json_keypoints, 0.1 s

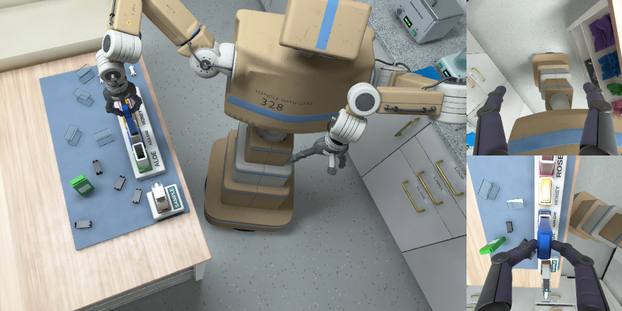R 153 -519 263, 0 0 -100, -45 90 0, 17, tips 0 -17 146, 0 17 146. L 270 85 310, 0 0 -100, 0 -100 0, 126, tips 0 75 146, 0 -74 147. Base. Camera 703 -227 1269, -40 5 -91, -9 99 10
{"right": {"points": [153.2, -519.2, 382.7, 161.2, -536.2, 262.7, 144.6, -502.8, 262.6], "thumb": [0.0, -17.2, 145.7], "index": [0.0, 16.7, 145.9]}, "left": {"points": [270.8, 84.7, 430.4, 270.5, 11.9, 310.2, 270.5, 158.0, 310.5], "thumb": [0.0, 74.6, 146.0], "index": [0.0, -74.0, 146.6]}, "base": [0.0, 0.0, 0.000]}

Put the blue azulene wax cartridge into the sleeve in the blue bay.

{"right": {"points": [152.8, -519.0, 376.1, 157.5, -529.4, 256.2, 147.5, -509.2, 256.1], "thumb": [0.0, -2.4, 139.8], "index": [0.0, -5.2, 137.0]}, "left": {"points": [270.6, 84.6, 430.4, 270.4, 11.8, 310.2, 270.3, 157.9, 310.6]}, "base": [0.2, 0.0, 0.000]}
